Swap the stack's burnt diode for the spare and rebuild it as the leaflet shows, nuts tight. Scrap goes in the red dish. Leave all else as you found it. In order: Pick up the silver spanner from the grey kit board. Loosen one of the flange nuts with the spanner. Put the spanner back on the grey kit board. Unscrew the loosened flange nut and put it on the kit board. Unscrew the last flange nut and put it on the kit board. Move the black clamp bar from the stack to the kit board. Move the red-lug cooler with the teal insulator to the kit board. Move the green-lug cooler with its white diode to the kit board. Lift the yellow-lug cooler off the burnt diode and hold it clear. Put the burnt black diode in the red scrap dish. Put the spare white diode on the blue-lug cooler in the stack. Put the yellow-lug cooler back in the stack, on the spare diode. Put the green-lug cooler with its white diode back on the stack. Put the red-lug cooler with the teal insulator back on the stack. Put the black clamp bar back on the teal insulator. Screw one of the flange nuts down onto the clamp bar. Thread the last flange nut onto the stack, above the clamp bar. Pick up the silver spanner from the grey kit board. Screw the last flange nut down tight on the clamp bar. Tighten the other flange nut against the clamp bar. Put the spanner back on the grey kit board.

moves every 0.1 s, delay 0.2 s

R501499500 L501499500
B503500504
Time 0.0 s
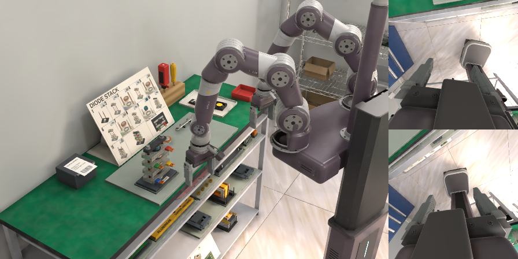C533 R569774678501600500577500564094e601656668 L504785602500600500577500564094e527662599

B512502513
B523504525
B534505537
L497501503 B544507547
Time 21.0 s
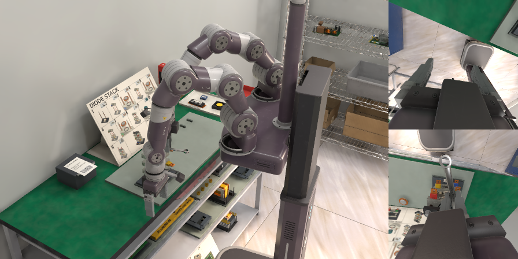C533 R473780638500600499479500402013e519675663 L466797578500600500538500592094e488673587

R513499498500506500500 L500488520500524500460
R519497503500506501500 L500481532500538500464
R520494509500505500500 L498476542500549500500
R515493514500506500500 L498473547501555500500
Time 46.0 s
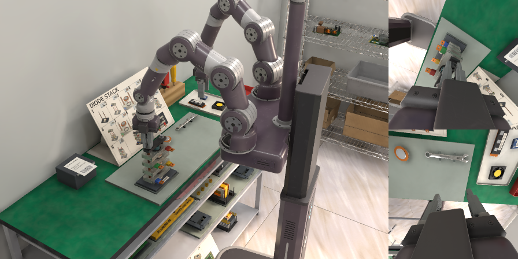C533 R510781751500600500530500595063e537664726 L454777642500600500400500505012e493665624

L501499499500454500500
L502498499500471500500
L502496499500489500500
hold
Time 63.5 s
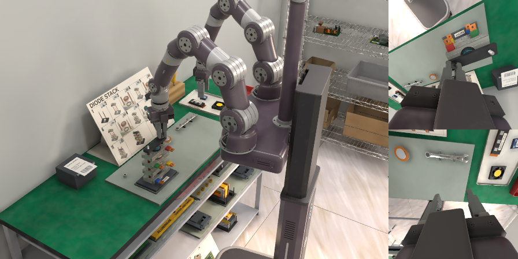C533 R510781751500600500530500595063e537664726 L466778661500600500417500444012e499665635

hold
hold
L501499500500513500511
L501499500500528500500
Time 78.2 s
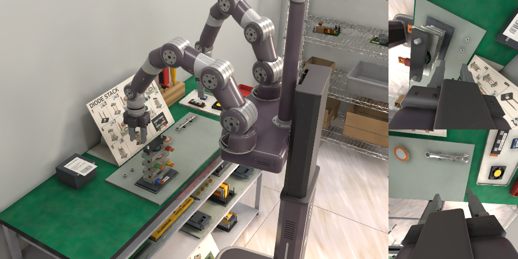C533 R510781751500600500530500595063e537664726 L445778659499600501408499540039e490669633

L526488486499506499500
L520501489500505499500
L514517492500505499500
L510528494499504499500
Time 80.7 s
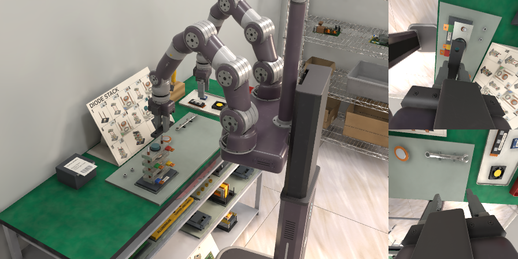C533 R510781751500600500530500595063e536664726 L469768658500600500416500554026e506658630

L528512520
L533520524
L532530523
L528538520
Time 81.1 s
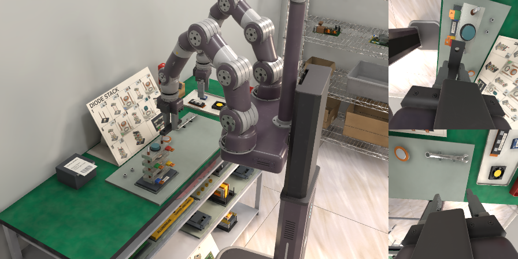C533 R510781751500600500530500595063e537664726 L479772666500600500416500554026e509661636

L522544514
L516547511
L513548508
L511549506
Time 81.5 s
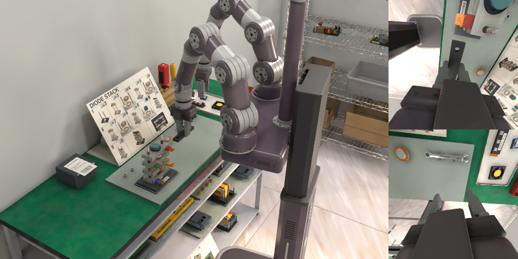C533 R510781751500600500530500595063e537664726 L490789675500600500416500554026e508672649

L509550505
L508548504
L505541501
L502531499
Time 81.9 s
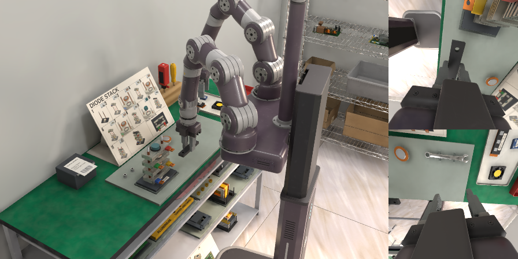C533 R510781751500600500530500595063e537664726 L494811678501600500416501554026e505690660

L501521499
L501512499
L501505498
hold
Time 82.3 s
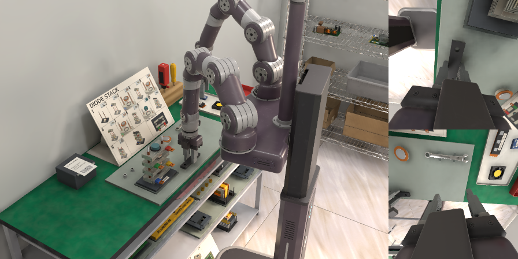C533 R510781751500600500530500595063e537664726 L495824679501600500416500554026e503699663

hold
L500499500500500500540
hold
L500499499
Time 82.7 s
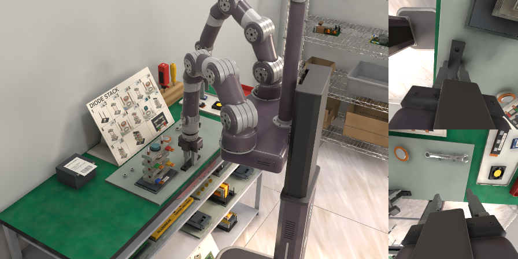C533 R510781751500600500530500595063e537664726 L495825678500600500416500554026e503700663

hold
hold
hold
hold
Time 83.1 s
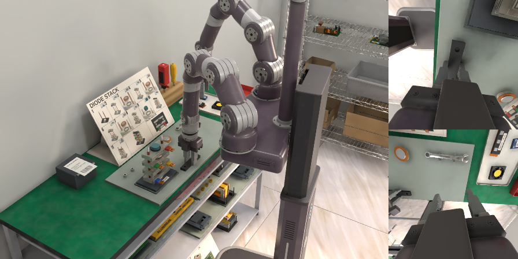C533 R510781751500600500530500595063e537664726 L495825678500600500416500554047e503700663

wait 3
L501498499
L501489499
L500478499
L496465496
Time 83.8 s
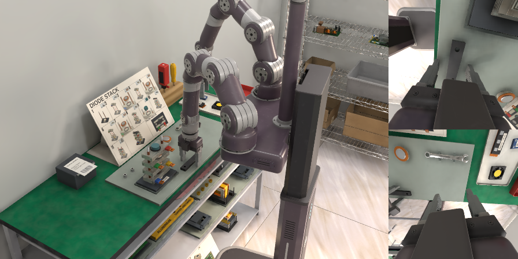C533 R510781751500600500530500595063e537664726 L495823678500600500416500554066e504698663

L492455493
L488451489
L485450487
L482451486
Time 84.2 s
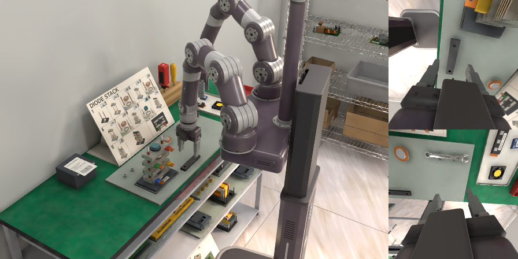C533 R510781751500600500530500595063e536664726 L492805676500600501416500554066e505683655

L481452485499500500500
L480453483
L477454481
L473459479
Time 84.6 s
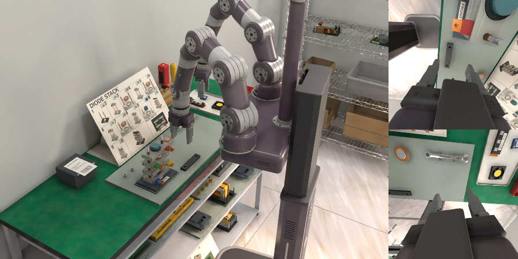C533 R510781751500600500530500595063e536664726 L484785670500600501416499554066e506667643

L469465476
L470476477
L473487479
L478496483
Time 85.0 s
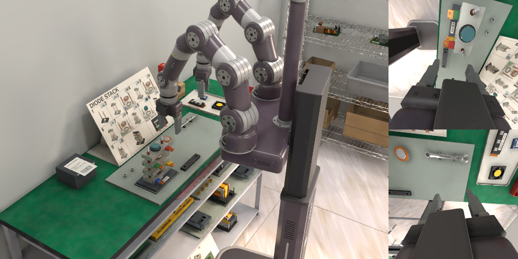C533 R510781751500600500530500595063e536664726 L472770661500600501416500554066e506660632

L483503486
L486515488
L489526490
L494533493
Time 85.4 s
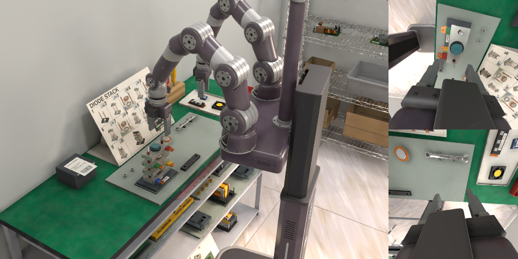C533 R510781751500600500530500595063e537664726 L463772655500600500416500554066e500662630

L498534497
L500528499
L501519499
L502509499
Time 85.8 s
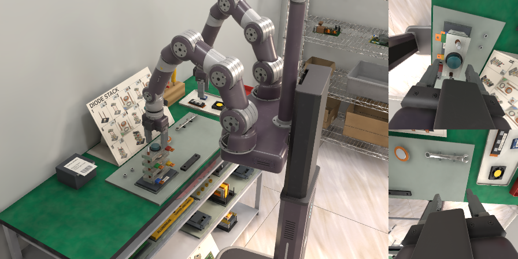C533 R510781751500600500530500595063e537664726 L461786653501600500416501554066e493670633

L501502499
hold
hold
L501499499500500500460
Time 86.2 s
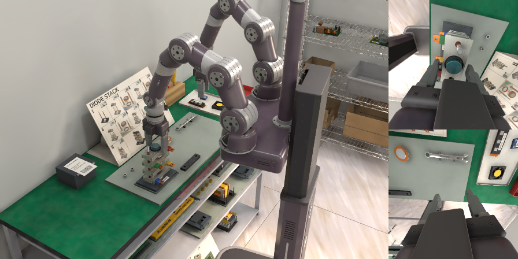C533 R510781751500600500530500595063e537664726 L462788653500600500416500554066e492671634

L501499499500500500460
L501499500500500500460
L501500499500500500490
L500500499501500500490
L500500499501500500490
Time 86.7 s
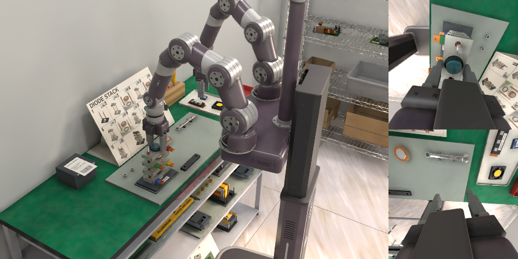C533 R510781751500600500530500595063e537664726 L462788653500600500416500554051e492671634

hold
hold
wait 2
L501490499
L501479500
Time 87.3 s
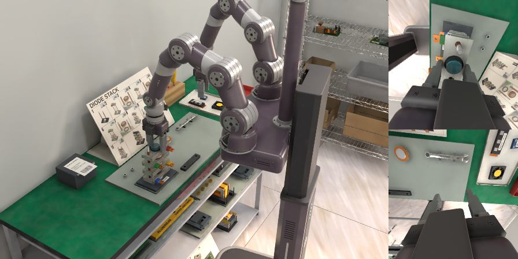C533 R510781751500600500530500595063e536664726 L462788653501600500416500554051e492671634

L500469499
L501465499
L501463500
L502464503
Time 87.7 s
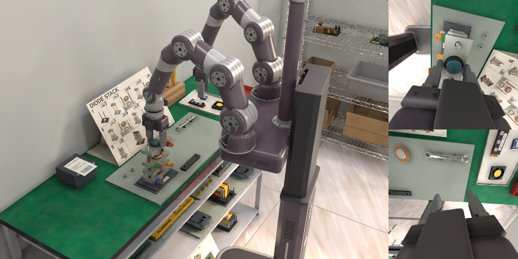C533 R510781751500600500530500595063e537664726 L461779653500600501416500554051e497664630

L503472508
L505483513
L507491520
L510496525
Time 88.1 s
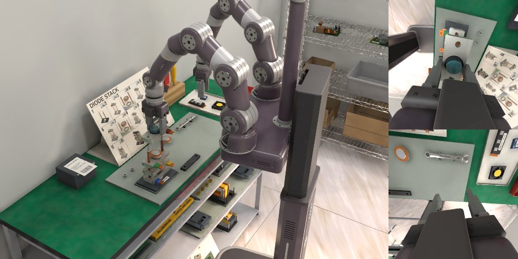C533 R510781751500600500530500595063e537664726 L462766656500600500416500554051e503659629

L513498532
L515499536
L513499530
L509501521
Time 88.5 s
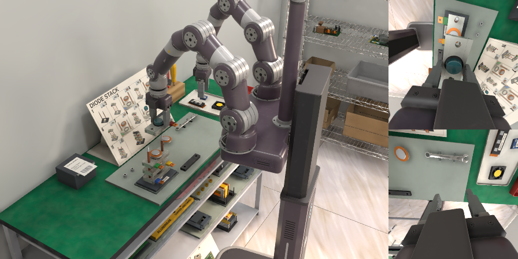C533 R510781751500600500530500595063e537664726 L467765668500600500416500554051e505660635

L508508521
L510518525
L511531526500500501500
L510542524
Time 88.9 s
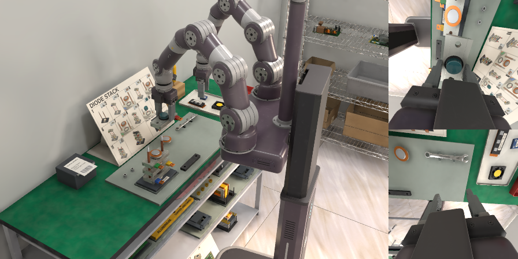C533 R510781751500600500530500595063e537664726 L471768679500600500416500554051e504665643

L509548519
L507550515
L506552512
L505552510
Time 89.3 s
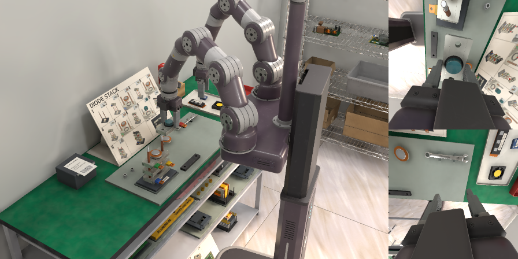C533 R510781751500600500530500595063e537664726 L474787689500600499416500554051e501678655

L504550508
L503546505
L502538501
L501530499
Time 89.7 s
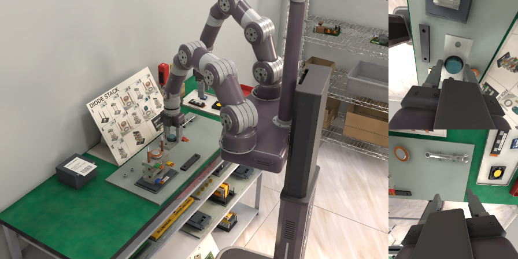C533 R510781751500600500530500595063e537664726 L476809694500600500416500554051e498696663

L500521498
L500513498
L500505498
hold
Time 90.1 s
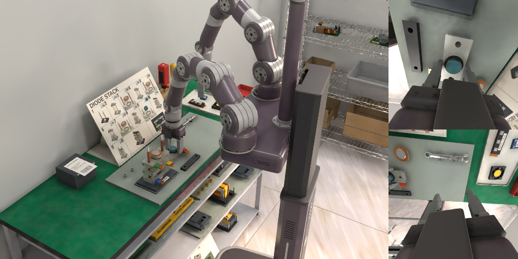C533 R510781751500600500530500595063e537664726 L476822694500600500416500554051e496705665

hold
L501501498500500500515
hold
hold
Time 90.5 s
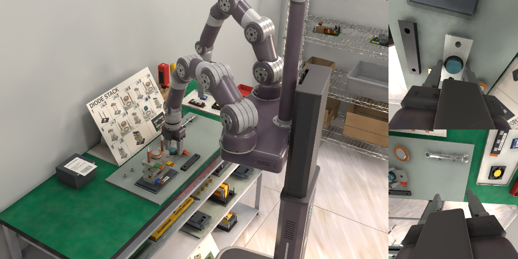C533 R510781751500600500530500595063e537664726 L476822694500600500416500554051e496705665

hold
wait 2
L500493499
L500484499
L500472498
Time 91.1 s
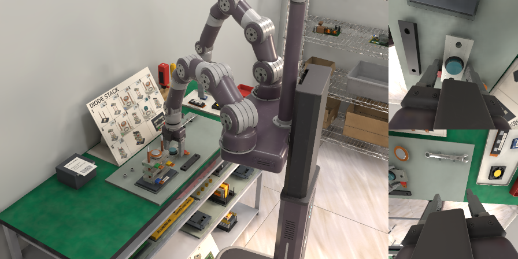C533 R510781751500600500530500595063e537664726 L476823694500600500416500554066e496704665

L499462496
L497456489
L493456477
L489459468
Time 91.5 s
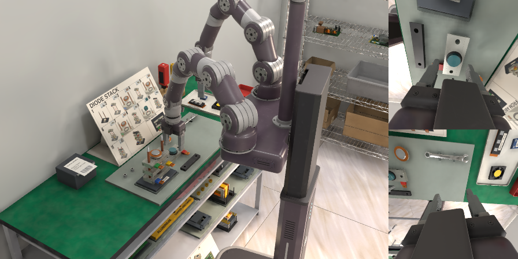C533 R510781751500600500530500595063e537664726 L476810693500600501416499554066e498692661

L487462463
L486464461
L486465461
L487465461
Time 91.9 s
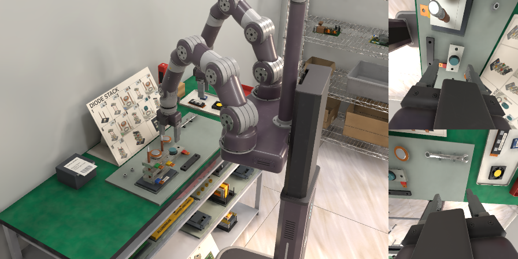C533 R510781751500600500530500595063e537664726 L471793680500600501416499554066e497676648

L487465461
L487469461
L487475463
L490489470
